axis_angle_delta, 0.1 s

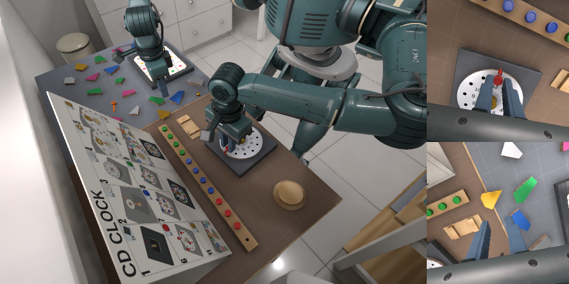R 464 -194 855, -1 0 -100, -34 -94 1, 25. L 458 69 815, 1 1 -100, 0 -100 -1, 15. Base. Camera 719 321 1332, -38 -45 -81, -71 70 -6

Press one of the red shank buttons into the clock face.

left gripper: 0.7
base: 0.0 0.0 0.0
